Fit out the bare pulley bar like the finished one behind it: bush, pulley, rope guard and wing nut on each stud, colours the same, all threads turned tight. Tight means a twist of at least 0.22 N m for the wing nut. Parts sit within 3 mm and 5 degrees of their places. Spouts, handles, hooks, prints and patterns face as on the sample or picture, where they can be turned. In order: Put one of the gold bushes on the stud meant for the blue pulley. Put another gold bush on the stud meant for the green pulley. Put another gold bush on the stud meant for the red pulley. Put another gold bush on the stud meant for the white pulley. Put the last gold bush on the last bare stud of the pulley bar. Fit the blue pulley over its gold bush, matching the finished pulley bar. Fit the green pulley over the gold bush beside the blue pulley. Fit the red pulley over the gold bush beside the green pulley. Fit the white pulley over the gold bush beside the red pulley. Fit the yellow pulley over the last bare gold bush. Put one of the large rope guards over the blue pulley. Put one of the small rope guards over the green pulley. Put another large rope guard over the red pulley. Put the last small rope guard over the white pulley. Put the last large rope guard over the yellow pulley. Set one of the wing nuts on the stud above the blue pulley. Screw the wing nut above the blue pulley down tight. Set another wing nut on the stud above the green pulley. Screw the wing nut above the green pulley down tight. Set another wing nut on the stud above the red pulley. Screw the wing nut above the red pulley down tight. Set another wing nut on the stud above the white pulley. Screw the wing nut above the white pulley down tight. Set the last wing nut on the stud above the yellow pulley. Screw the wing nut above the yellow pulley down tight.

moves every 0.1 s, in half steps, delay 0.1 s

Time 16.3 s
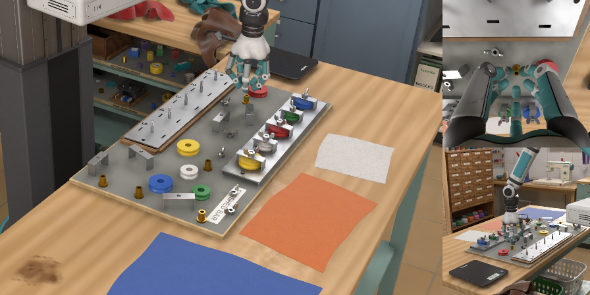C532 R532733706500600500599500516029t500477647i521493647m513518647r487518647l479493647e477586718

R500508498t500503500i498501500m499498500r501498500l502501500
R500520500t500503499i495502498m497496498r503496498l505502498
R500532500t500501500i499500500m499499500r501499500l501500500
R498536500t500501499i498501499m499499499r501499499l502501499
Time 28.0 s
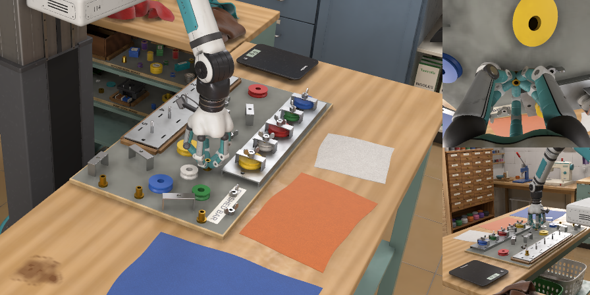C532 R507743620500600500599500488013t500484644i514495644m508511643r492511644l487495644e464603672

Rt500499501i499501500m500500501r500499500l501501500
Rt500507496i490503494m494492495r506491494l510503494
Rt500510495i486504492m491488492r508488492l514504492
Rt500500502i504499502m501501502r498504502l496499502
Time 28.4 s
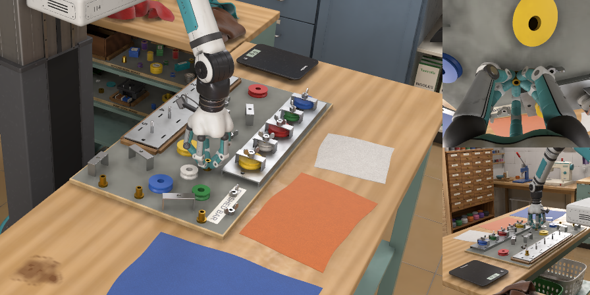C532 R507743620500600500599500488010t500486644i513496644m507510644r493510644l488496644e464603672

Rt500497502i501500501m501502502r499502502l499500501
Rt500501499i495502498m498497498r503497498l504502498
Rt500508495i487504493m493490493r508489493l513504493
Rt500509495i487504493m492489493r508489493
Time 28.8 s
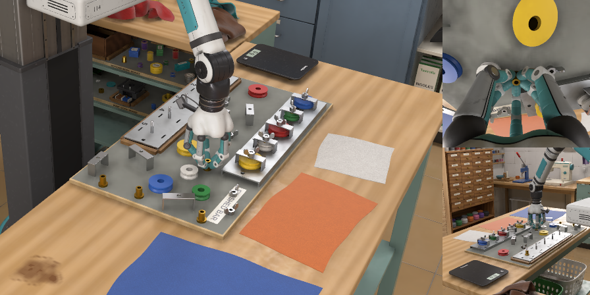C532 R507743620500600500599500488011t500485644i513496644m508511644r493510644l488496644e464603672

Rt500507497m493491494
Rm494491494
Rl511505493
hold
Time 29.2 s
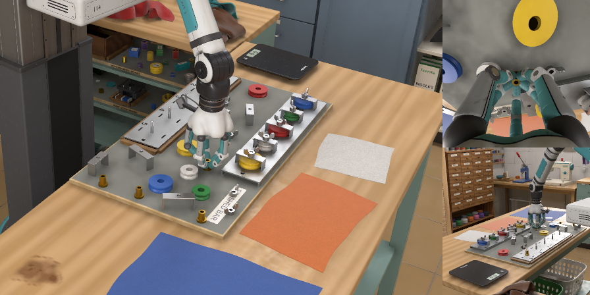C532 R507743620500600500599500488010t500486645i513496645m507510644r493510644l488496644e464603672

R498490500
R498476500
R497456506500498500500
R498432518500496500500
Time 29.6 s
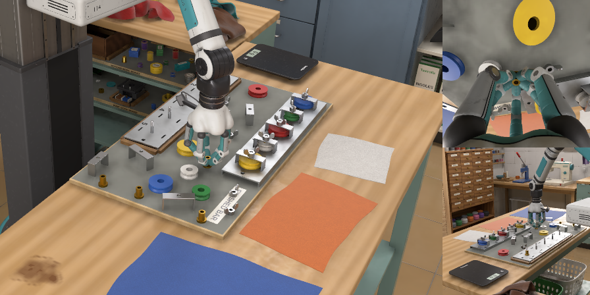C532 R507738620500600500599500489010t500486645i513496645m507510644r493510644l488496644e463600674

R496426541500494500500
R493438569500492500500
R492460591500492500500
R493478601500492500500
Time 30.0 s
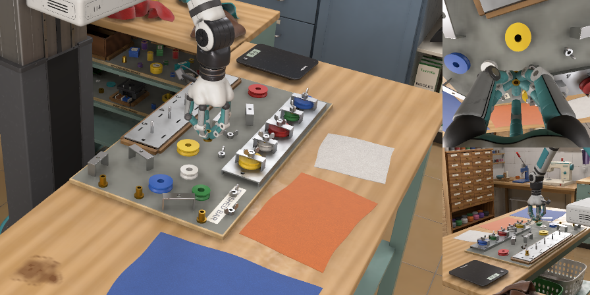C532 R506726634500600500600500494010t500486645i513496645m507510644r493510644l488496644e459587684

R491492604500492500500
R491498606502490500500
R491500606502490500500
R491498604502492500500
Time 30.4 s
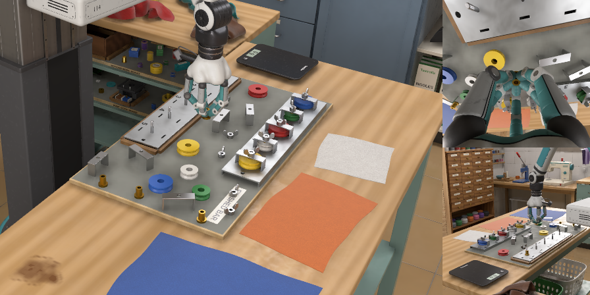C532 R505725656500600500600500500010t500486645i513496645m507510644r493510644l488496644e458580695

R489498604500492500500
R491498604500492500500
R491498606502492500500
R491498604502492500500
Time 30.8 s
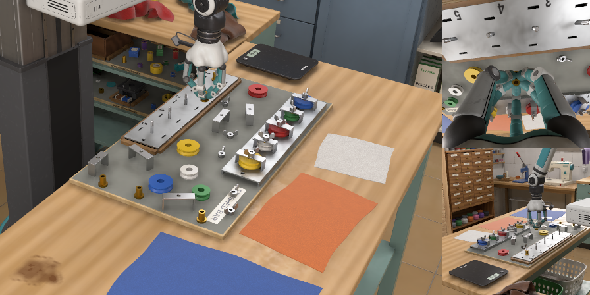C532 R503725679500600499600500506010t500486645i513496645m507510644r493510644l488496644e458575706

R489500604502492500500
R489500604502492500500
R491502600502492500500
R492506593500492500500
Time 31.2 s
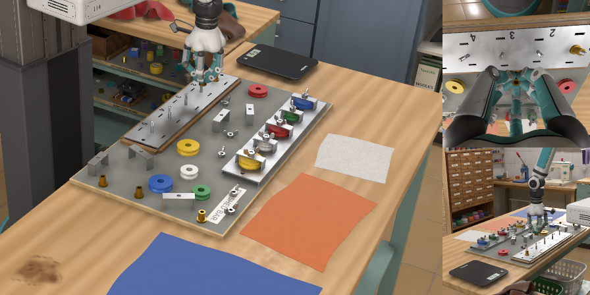C532 R501725701500600499599500512010t500486645i513496645m507510644r493510644l488496644e457572716

R492512573502494500500
R495518543502496500500
R496518517
hold
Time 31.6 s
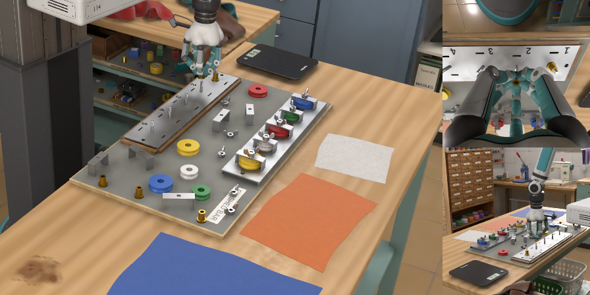C532 R501729712500600500599500515010t500486645i513496645m507510644r493510644l488496644e461573721

hold
hold
R498498500
R498500500i489505493m494492494r506491494l512504493
R500502498
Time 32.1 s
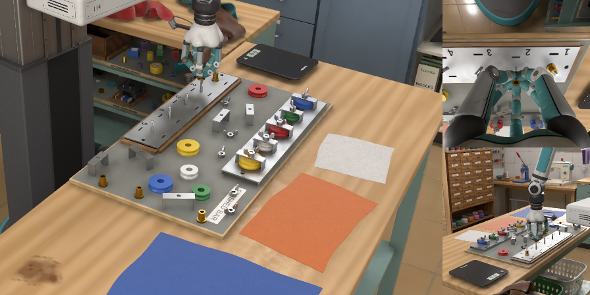C532 R501729712500600500599500515010t500486645i513496645m507510644r493510644l488496644e461573721

R500504498
R500508498
R498510500
R498510500
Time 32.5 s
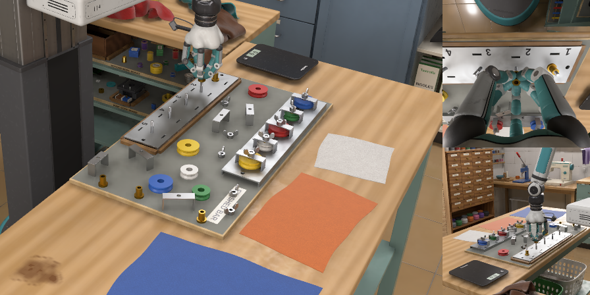C532 R501731711500600500599500515010t500486645i513496645m507510644r493510644l489496644e463574720

R498508500
R496510500
R496510500
R498510500
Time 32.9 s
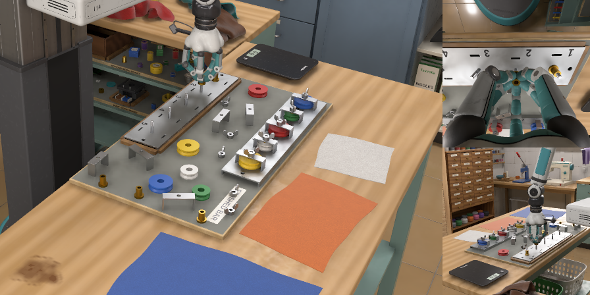C532 R501733711500600500599500515010t500486645i513496645m507510644r493510644l489496644e465576720

R496510500
R496510500
R496510500
R496510500
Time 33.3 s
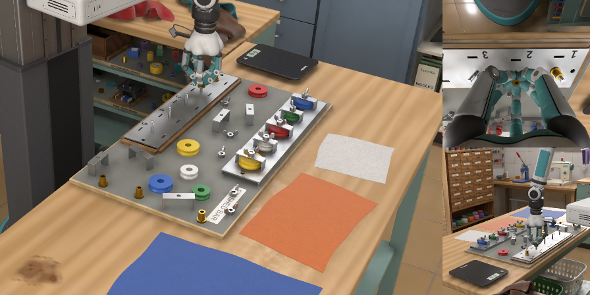C532 R501736711500600500599500515010t500486645i513496644m507510644r493510644l488496645e467577719

R496510500i488504493m495491495r507491494l511505493
R498510500
R498512500
R498508500
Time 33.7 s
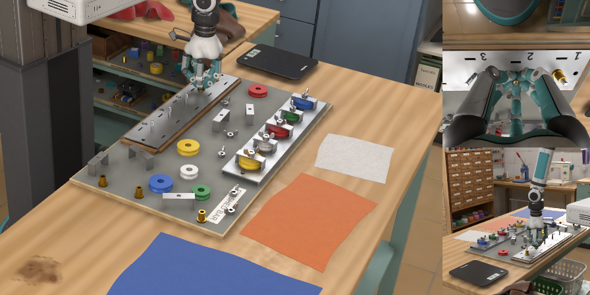C532 R501738711500600500599500515010t500486645i513496644m507510645r493510645l488496645e469579719

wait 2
Rt500504497i492503495m496494496r505494495l508504495
Rt500501500i498501499m499498499r502498499l502501499
Rt500499500i501500500m500501500r500501500l499500500
hold
Rt500499500i501500500m501501500r499501500
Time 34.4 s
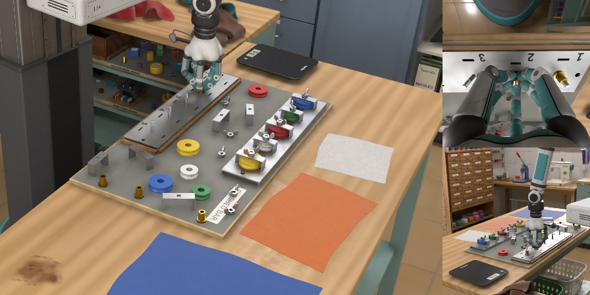C532 R501739711500600500599500515013t500484645i514495645m508512645r492511645l486496645e470579719

Rl499500500
Rt500499500i501500500m501501500
hold
hold
hold
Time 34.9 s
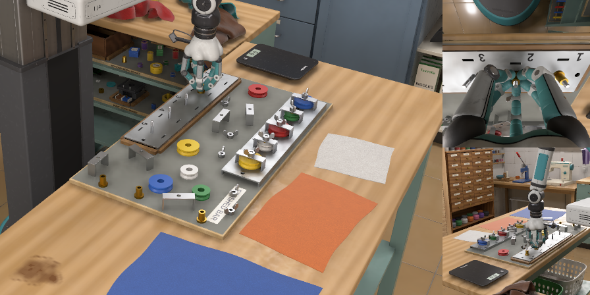C532 R501739712500600500599500515015t500483645i515495645m509512645r491512645l486495645e470579719

hold
hold
R496498498
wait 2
R498496498t500501500i499500500m500499500l501500500
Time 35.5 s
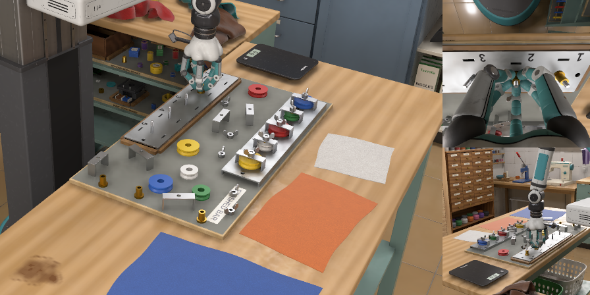C532 R501739711500600500599500515015t500483645i515495645m509512645r491512645l486495645e470579718

R498482498t500498500i503499500m502502500r498503500l497499500
R495466494t500497500
R485454475500502500500
R473452451500506500500t500497501i503499501m503504501r497504501l496499501
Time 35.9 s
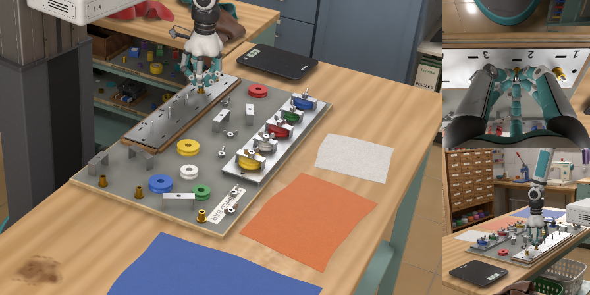C532 R500733709500600500599500515020t500481645i517495645m510514645r490514645l483495645e464575718

R462466424500510500500t500497501i503499501m503504501l496499501
R454484406500512500500t500497501i503499501r498503501l496499501
R451494401500512500500i503499501r498502501
R451498399498512500500
